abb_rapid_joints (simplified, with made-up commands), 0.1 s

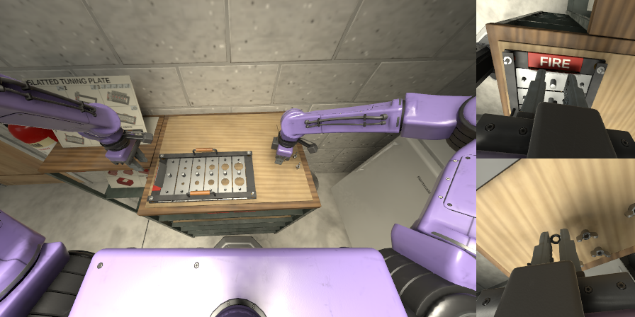R joints 121 37 43 111 -55 -68 3, 463 -170 73, 0 0 -100, 96 -27 0, 14. L joints 159 13 -14 122 -1 -41 90, 409 354 131, -1 0 -100, 100 -4 -1, 28. Torso joints 789. Base. Head 0 58. Camera 119 0 630, 53 0 -85, 0 -100 0
T_ROB_R: MoveAbsJ [121.1,36.5,43.3,110.9,-55.1,-67.8,3.4], v10, fine, tool0;
T_ROB_R: g_MoveTo 14.4;
T_ROB_L: MoveAbsJ [159.0,12.6,-13.9,121.9,-0.6,-41.1,90.1], v10, fine, tool0;
T_ROB_L: g_MoveTo 28.3;
Set_torso [788.6];
Set_base [0.0,0.0,0.0];
Set_head [-0.1,58.0];

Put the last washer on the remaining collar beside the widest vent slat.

T_ROB_R: MoveAbsJ [122.2,34.7,45.8,117.8,-56.8,-67.9,2.1], v300, fine, tool0;
T_ROB_R: g_MoveTo 10.3;
T_ROB_L: MoveAbsJ [159.0,12.7,-14.0,121.9,-0.7,-41.0,90.0], v10, fine, tool0;
